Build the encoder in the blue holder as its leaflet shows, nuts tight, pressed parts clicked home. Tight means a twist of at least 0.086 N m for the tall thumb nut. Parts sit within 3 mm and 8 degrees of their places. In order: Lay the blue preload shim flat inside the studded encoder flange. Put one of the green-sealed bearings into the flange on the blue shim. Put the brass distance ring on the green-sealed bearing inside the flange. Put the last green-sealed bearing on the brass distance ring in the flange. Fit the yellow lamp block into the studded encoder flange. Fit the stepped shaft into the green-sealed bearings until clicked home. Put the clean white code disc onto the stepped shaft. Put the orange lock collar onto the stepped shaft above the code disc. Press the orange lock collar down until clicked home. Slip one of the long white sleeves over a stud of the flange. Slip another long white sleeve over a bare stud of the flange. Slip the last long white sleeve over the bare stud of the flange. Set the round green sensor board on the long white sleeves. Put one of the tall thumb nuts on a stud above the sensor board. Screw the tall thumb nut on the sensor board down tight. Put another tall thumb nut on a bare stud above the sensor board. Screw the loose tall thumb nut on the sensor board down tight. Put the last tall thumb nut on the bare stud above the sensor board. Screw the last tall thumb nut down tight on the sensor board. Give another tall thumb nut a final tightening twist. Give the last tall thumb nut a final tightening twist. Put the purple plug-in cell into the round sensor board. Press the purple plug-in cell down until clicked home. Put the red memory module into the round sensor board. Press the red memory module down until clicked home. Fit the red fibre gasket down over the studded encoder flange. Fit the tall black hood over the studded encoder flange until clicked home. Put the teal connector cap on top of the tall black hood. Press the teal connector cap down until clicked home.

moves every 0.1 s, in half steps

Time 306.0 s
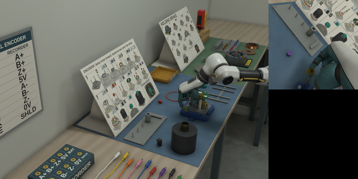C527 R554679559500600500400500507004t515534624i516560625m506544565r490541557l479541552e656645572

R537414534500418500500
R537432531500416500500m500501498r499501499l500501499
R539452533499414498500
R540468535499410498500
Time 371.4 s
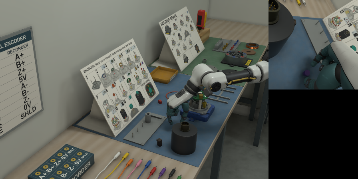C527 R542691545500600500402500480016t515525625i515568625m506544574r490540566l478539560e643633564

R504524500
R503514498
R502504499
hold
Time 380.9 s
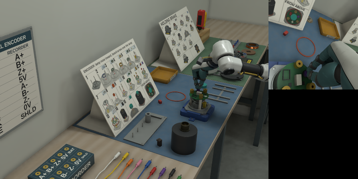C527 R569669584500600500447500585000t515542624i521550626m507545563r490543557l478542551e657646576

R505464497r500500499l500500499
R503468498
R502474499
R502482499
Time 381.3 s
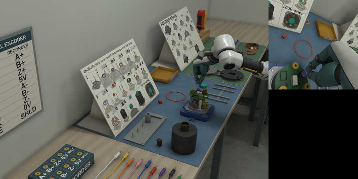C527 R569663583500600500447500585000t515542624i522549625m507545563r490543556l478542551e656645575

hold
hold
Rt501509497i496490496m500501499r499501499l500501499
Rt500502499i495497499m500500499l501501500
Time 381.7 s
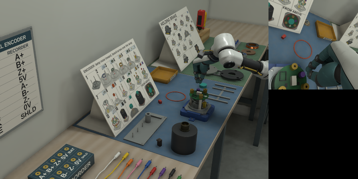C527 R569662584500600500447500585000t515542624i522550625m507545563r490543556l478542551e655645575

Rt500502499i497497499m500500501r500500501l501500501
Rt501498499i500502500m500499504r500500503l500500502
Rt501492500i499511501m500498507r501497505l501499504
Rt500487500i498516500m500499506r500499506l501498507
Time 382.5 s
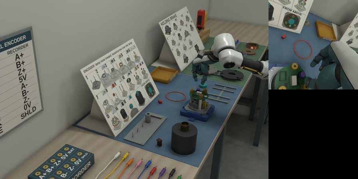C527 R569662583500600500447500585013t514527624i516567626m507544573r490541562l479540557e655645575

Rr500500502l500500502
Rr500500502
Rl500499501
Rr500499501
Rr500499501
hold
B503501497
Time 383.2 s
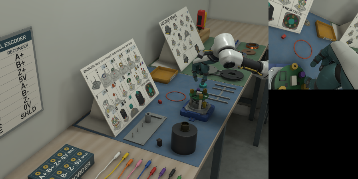C527 R569662584500600500447500585014t515527624i515567626m506544574r490540566l478539560e655645575

B511502489
B521504478
B531505468
B537506463
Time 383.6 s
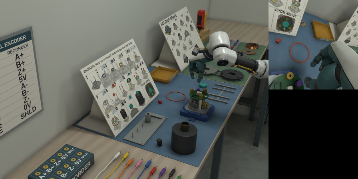C527 R565662589500600500453500589014t515527624i515567626m506544574r490540566l478539560e650645575

B538506461
B534505464
B527504472
B516503483
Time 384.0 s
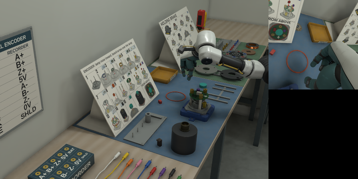C527 R556663597501600500462500593014t515527624i515567626m506544574r490540566l478539560e642645575

hold
hold
hold
hold
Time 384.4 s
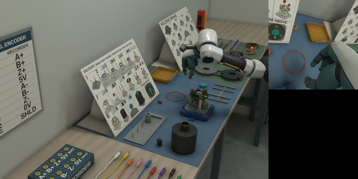C527 R559662598500600500463500593014t515527624i515567626m506544574r490540566l478539560e641645575

hold
hold
hold
hold
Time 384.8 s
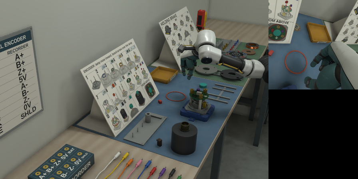C527 R557662597500600500463500593014t515527624i515567626m506544574r490540566l478539560e641645574

hold
R492504499500482500500
R477514498500462500500
R460526500500438500500
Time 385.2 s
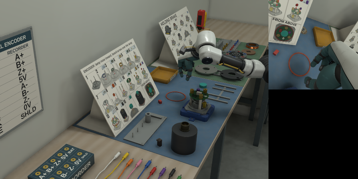C527 R554665597501600500447501585014t515527624i515567626m506544574r490540566l478539560e642645576

R449532502501418502500
R443536502500406503500
R442538500498404501500
R442538500498404501500
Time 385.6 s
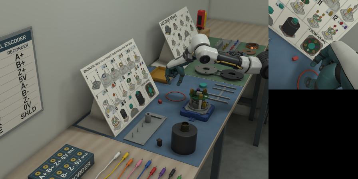C527 R542673598501600500406501534014t515527624i515567626m506544574r490540566l478539560e643645586

R442536500500406503500
R445536500500412503500
R448532501500418503500
R462532499497438503500
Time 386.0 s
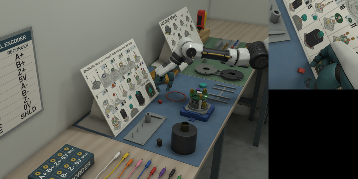C527 R530681598501600501403501475014t515527624i515567626m506544574r490540566l478539560e633636593

R479530500497462503500
R493522498498482501500
hold
hold
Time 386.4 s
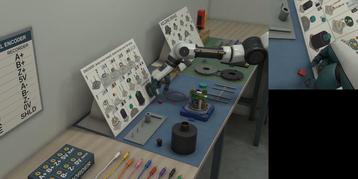C527 R528686598500600500407500463014t515527624i515567626m506544574r490540566l478539560e628631593

R503510497501494502500
R500524497501490502500
R499532496500490500500
R502532496500492500500
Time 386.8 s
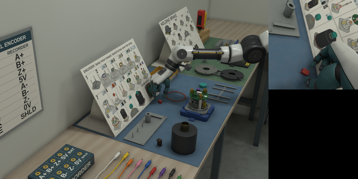C527 R528691598500600500409500458014t515527624i515567626m506544574r490540566l478539560e626629592

R503524497
R503514497
R503502497
hold
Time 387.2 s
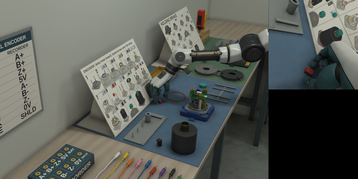C527 R528695598500600500410500457014t515527624i515567626m506544574r490540566l478539560e624627590

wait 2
Rt500504500i500495500
hold
Rt500504500i500495500
Rt500503500i500495500
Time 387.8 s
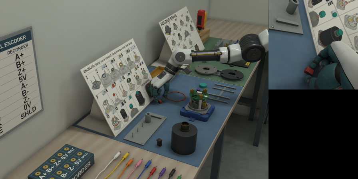C527 R528695598500600500410500457009t515530624i515563626m506544574r490540566l478539560e624627590

Rt500503500i501495500
Rt500503500
Rt500504500i500498500
Rt500504500
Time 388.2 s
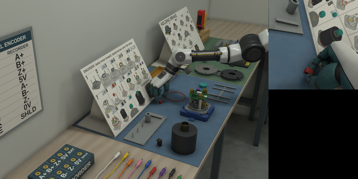C527 R528695598500600500410500457003t515533624i516559626m506544574r490540566l478539560e624627590

Rt500502499i500495498
Rt500506498i501490497m501500498r500500498l501500498
Rt501509496i503487495m501500497r500500497
Rt501511497i502489496m500500497l501501497
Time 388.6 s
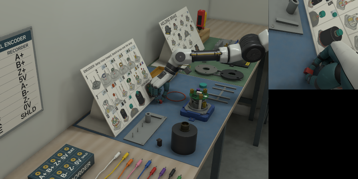C527 R528695598500600500410500457001t515534624i516556625m507544572r490540564l479539558e624627590

Ri502489496m500500497r500500497
Rm500500497r500500497l501500498
R504486499m500500497r500500497l500500498
R506468498
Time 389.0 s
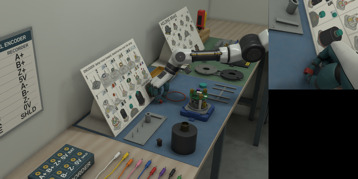C527 R528694598500600500410500457001t515534624i517556625m506544568r490540561l479540555e624627591

R512452492500494500500m500500497r500500497l500500498
R525442480500488497500
R543436468499478493500m500500497r500501497l500501498
R563432453499468487500
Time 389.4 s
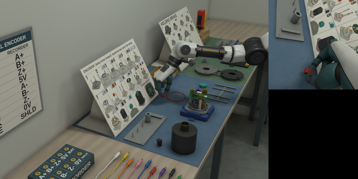C527 R532684595502600500414502449001t515534624i517556625m506544565r490540558l479540553e630632594

R576426441500460484500m500501498l500501498
R585424434501454483500t502511496m500501498r499501499
R584428435501456483500
R575440440502460485500
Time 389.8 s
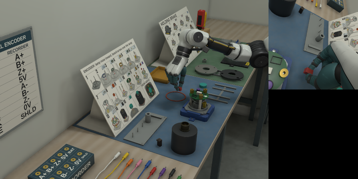C527 R549669583512599504433510427002t515534624i517556625m506545563r490542557l478541551e635637595

R566460448502464487500r500502499l500501500
R557484456502468487500
R544504465502476490500
R526516478500486494500
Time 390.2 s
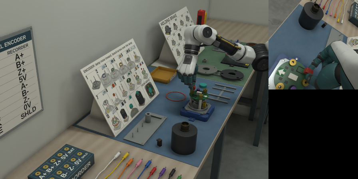C527 R561665574518598509452517414002t515534624i517556625m506545563r490543556l478542551e636639591

R512518489500494497500
hold
hold
hold
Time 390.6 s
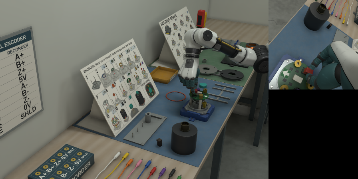C527 R562668573519598510454517413002t515534624i517556625m506545563r490543556l478542551e637640590

R503504497500506500500
R500512497502510499500
R500512497
R500506497
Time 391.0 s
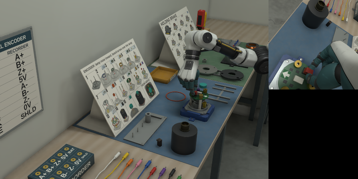C527 R562670573520598509450518415002t515534624i517556625m506545563r490543556l478542551e638641590

R503502497
R503502497
R500500497
R496498495500502503500
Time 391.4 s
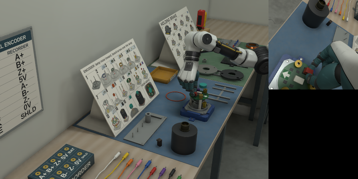C527 R562671573520598509450518415002t515534624i517556625m506545563r490543556l478542551e638641589

R499498498495502512500
R506498500490500522500
R511498504487500525500
R510498502487500525500
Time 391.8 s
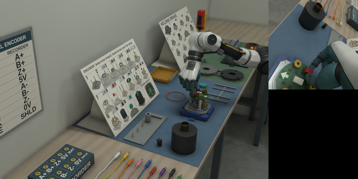C527 R561672573508600504448507415002t516534624i517556625m506545563r490543556l478542551e644643595

R508498501492500515500
R507498499
hold
R502498499500500500500
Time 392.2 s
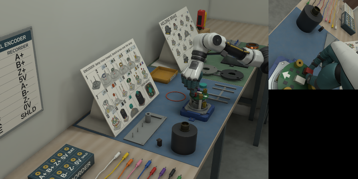C527 R562672573501600500448500415002t515534624i517556625m506545563r490543556l478542551e648644599

hold
hold
Rt502509498i501492498
Rt500503499i500497499
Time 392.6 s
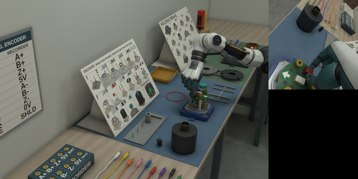C527 R562672573501600500448500414002t515534624i517556626m506545563r490543556l478542551e648644599

Rt500499500i500501500
Rt500496500i500503499
hold
hold
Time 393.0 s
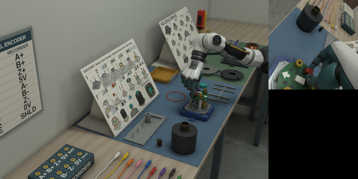C527 R562672573501600500448500414005t515533623i516559625m506545563r490543556l478542551e648644599

hold
R504490499501500502500t501497500
R504484499t501496500
R504480499
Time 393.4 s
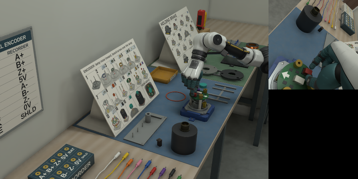C527 R562671573500600500448500415007t515530623i516560625m506545563r490543556l478542551e648644599

R502480499i500501500m500500501
Rt499502501i499503501m500499505r500498504l501498502
R502492499m500499504r500499503l500499502
R503496497i499502500m500499507r500498507l501498505
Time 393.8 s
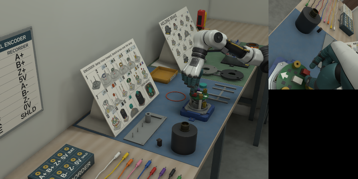C527 R562668573500600500448500414009t515530624i516563626m507544566r490542558l478540553e647644600

Rm500500504r500499504l500499504
Rm500501504r500500504
Rt500505500i500496500m500500504r500499504l500500504
hold
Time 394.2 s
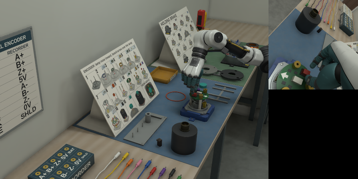C527 R562668573500600500448500414007t515532624i515563625m507544572r490541564l478539557e648644600

Rt500505500i500496500
Rt500504500i501495500
Rt500504500
Rt500504500i501495500
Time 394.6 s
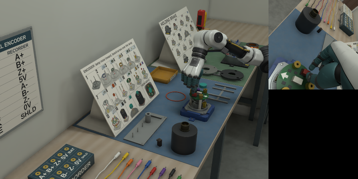C527 R562668573500600500448500414000t515538624i516557626m507543574r490540566l478539560e647644600

Rt500504500i500495500
Rt500504500i500495500
Rt500504499i500496499
R506498498t501509497i502491497m500500498r500501498l501500498
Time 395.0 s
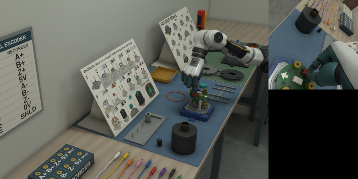C527 R562668573500600500448500414000t515541625i516553626m507543574r490540566l478540560e647644600

R509502498m500500497r500500497
R507506499t501505498i501495498m500500497r500500497l501500497
R504508499t500505499m500500497r500500497
R502512499m500500497l500500498
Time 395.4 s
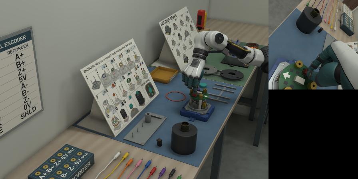C527 R563669573500600500448500414000t515541624i517552625m507544570r490540563l479540557e649644600

R502518499500500500500t501510497i501490497r500501498l500501498
R503522500t501515494i502485494m500500497r500501498l500500498
R503528500m500500497r500500497l500501498
R500536500t502515494m500500497r500500497l500501498
